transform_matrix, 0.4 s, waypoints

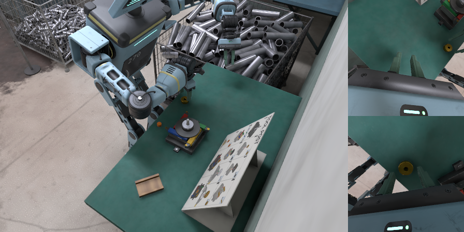R 398 1 53, 0 0 -100, 92 -38 0, 59. L 504 256 148, 40 -51 -76, -78 -62 0, 25. Base. Camera 922 -791 1003, -39 51 -76, 80 59 -1
right matrix: 0.383 0.924 0.004 0.398 0.924 -0.383 0.000 0.001 0.002 0.004 -1.000 0.053; gripper: 0.059
left matrix: 0.474 -0.784 0.401 0.504 -0.594 -0.621 -0.511 0.256 0.650 0.005 -0.760 0.148; gripper: 0.025
base: 0.000 0.000 0.000

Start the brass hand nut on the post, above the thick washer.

right matrix: 0.384 0.923 -0.002 0.397 0.923 -0.384 0.005 0.002 0.004 -0.004 -1.000 0.017
left matrix: 0.474 -0.784 0.401 0.504 -0.594 -0.621 -0.511 0.256 0.650 0.004 -0.760 0.148
